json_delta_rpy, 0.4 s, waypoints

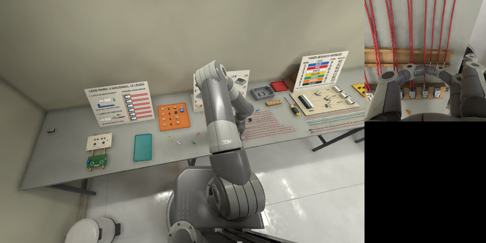R 497 -205 29, -8 -3 -100, -98 -19 8, 0, tips 0 -10 159, 30 103 174, 0 7 161, -30 95 176. Base. Camera 9 157 986, 53 0 -85, 1 -100 0

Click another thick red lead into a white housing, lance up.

{"arm": {"position": {"x": -2.0, "y": 8.0, "z": 0.0}, "rotation": {"roll": 0.1, "pitch": 0.2, "yaw": 0.0}, "thumb": {"thumb_x": 0.0, "thumb_y": 17.4, "thumb_z": -12.6}, "index": {"index_x": 0.0, "index_y": 4.3, "index_z": -2.7}, "middle": {"middle_x": 0.0, "middle_y": -26.8, "middle_z": -20.4}, "ring": {"ring_x": 0.0, "ring_y": 0.2, "ring_z": 0.1}}, "base": {"forward": 0.3, "left": 0.0, "turn_left": 0.0}}
